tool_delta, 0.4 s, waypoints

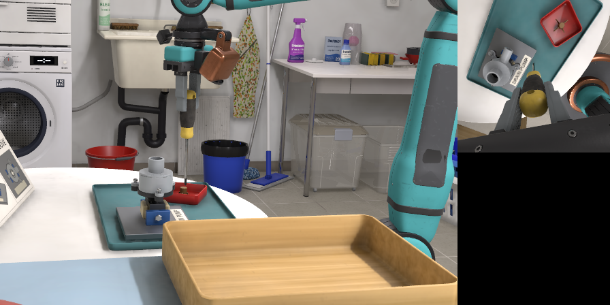R -74 257 1567, 0 100 0, 55 0 83, 31. Camera 1217, 1 22 98, 100 -5 0

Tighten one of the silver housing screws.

R503453469501500455492
